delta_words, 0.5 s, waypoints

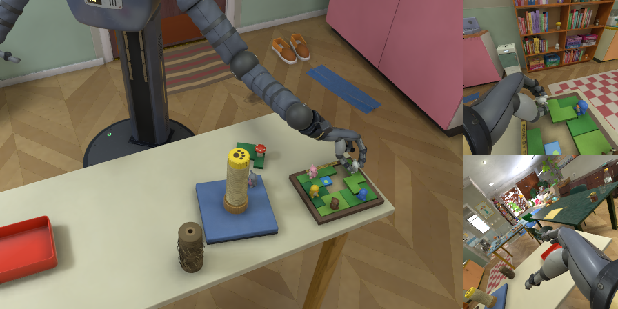R -536 691 909, 82 30 -49, -49 -9 -87, 96, tips 15 -12 123, 21 106 124, 4 106 125, -13 107 122, -28 104 102. L 382 970 889, 39 81 -45, -87 17 -45, 17, tips 14 -30 124, 24 -61 125, 6 -63 126, -10 -43 56, -22 -41 51. Base. Camera 1022, 3 73 69, 100 -4 0

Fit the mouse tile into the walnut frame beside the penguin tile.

R right 0 L down 7 away 1 close 15t501490498i499503499m500506498r500500500l501501501 B500500500
